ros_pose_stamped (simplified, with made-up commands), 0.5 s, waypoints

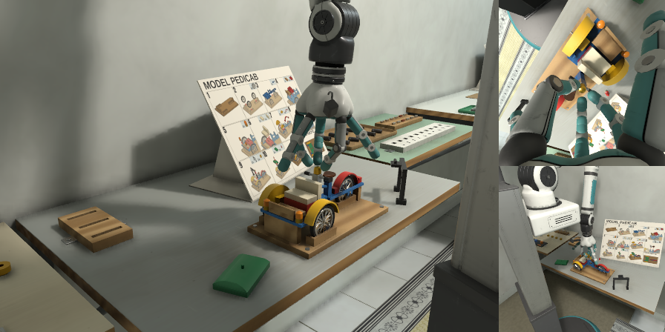R 311 84 136, 1 6 -100, 99 13 2, 20, tips 0 -18 147, 110 -36 131, 11 15 147, -11 15 147, -111 -36 131. Base. Camera -358 525 388, 87 -38 -31, -41 -91 0
pose: {position: {x: 0.3106, y: 0.0837, z: 0.1364}, orientation: {x: -0.660, y: -0.750, z: -0.027, w: 0.017}}
gripper: {position: 0.0204}
thumb: {thumb_x: 0.0000, thumb_y: -0.0182, thumb_z: 0.1468}
index: {index_x: 0.1100, index_y: -0.0356, index_z: 0.1314}
middle: {middle_x: 0.0108, middle_y: 0.0148, middle_z: 0.1469}
ring: {ring_x: -0.0105, ring_y: 0.0148, ring_z: 0.1466}
little: {little_x: -0.1111, little_y: -0.0362, little_z: 0.1307}
base: {forward: 0.0000, left: 0.0000, turn_left: 0.000}

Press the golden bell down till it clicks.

pose: {position: {x: 0.3116, y: 0.0836, z: 0.1424}, orientation: {x: -0.660, y: -0.751, z: -0.021, w: 0.013}}
gripper: {position: 0.0191}
thumb: {thumb_x: 0.0000, thumb_y: -0.0163, thumb_z: 0.1470}
index: {index_x: 0.1119, index_y: -0.0368, index_z: 0.1295}
middle: {middle_x: 0.0093, middle_y: 0.0132, middle_z: 0.1470}
ring: {ring_x: -0.0098, ring_y: 0.0135, ring_z: 0.1469}
little: {little_x: -0.1121, little_y: -0.0367, little_z: 0.1297}
base: {forward: -0.0001, left: 0.0000, turn_left: 0.000}
